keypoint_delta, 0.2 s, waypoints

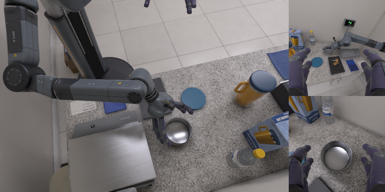R 122 750 226, 57 70 -44, -61 0 -80, 151, tips 22 -86 176, 22 86 176, -22 86 176, -22 -86 176. L 89 464 630, -10 38 -92, -99 -16 4, 151, tips 22 88 176, 22 -88 176, -22 -88 176, -22 88 176. Camera 843, -2 90 44, 100 2 0

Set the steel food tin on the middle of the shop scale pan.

R507524495495500493505500506t500504500i500496500m500496500r500504500 L500500499
